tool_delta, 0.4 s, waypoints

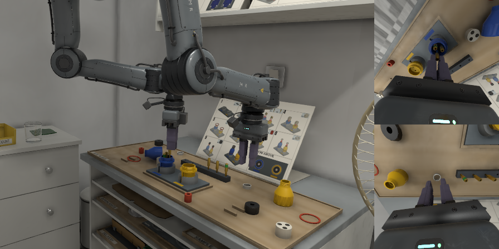R 204 297 941, 0 100 0, -80 0 61, 22. L -35 282 1022, 0 100 0, 21 0 98, 9. Base. Camera 398, 1 20 98, 100 -6 0

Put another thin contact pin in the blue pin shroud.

R492546502 L500500525500500500515
